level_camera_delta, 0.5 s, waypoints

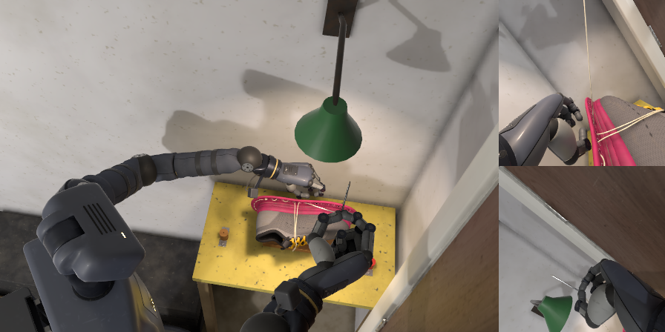R 147 672 366, 6 1 100, 100 1 -6, 0, tips 18 39 107, 19 51 108, 7 45 63, -10 43 56, -22 42 51. L 199 1272 737, 53 84 -15, -83 55 13, 5, tips 18 -32 106, 18 -62 108, 6 -44 74, -10 -40 66, -21 -39 60. Base. Camera 1487, 1 83 55, 100 -1 0

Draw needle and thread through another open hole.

R496394439531500495500t501512493i502488492m500500501r500500500l500500500 L500500500500500500499t500500500i500499500m500500500r500500500l501500499 B500500500
